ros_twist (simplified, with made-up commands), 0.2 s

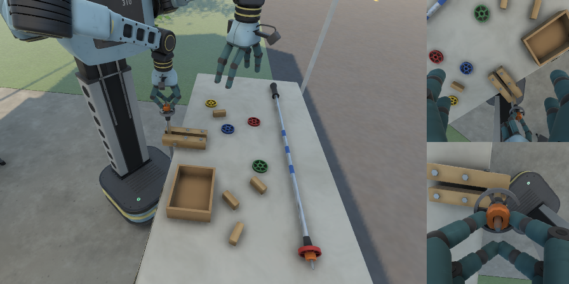R 312 17 928, 0 0 -100, -70 -71 0, 19, tips 19 -18 130, 19 18 130, -19 5 126, -19 -5 126. L 562 80 1117, 0 0 -100, 0 -100 0, 112, tips 19 66 131, 19 -66 131, -19 -66 131, -19 66 131. Base. Camera 880 -406 1399, -45 57 -69, 75 66 6

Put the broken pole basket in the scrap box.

right_twist: {linear: {x: -0.014, y: -0.037, z: 0.001}, angular: {x: 0.00, y: 0.01, z: 2.12}}
right_gripper: {position: 0.005}
right_thumb: {thumb_x: 0.000, thumb_y: 0.000, thumb_z: 0.000}
right_index: {index_x: 0.000, index_y: 0.000, index_z: 0.000}
right_middle: {middle_x: 0.000, middle_y: 0.000, middle_z: 0.000}
right_ring: {ring_x: 0.000, ring_y: 0.000, ring_z: 0.000}
left_twist: {linear: {x: 0.000, y: 0.000, z: 0.000}, angular: {x: 0.00, y: 0.00, z: 0.00}}
left_gripper: {position: 0.112}
left_thumb: {thumb_x: 0.000, thumb_y: 0.000, thumb_z: 0.000}
left_index: {index_x: 0.000, index_y: 0.000, index_z: 0.000}
left_middle: {middle_x: 0.000, middle_y: 0.000, middle_z: 0.000}
left_ring: {ring_x: 0.000, ring_y: 0.000, ring_z: 0.000}
cmd_vel: {linear: {x: 0.000, y: 0.000}, angular: {z: 0.00}}
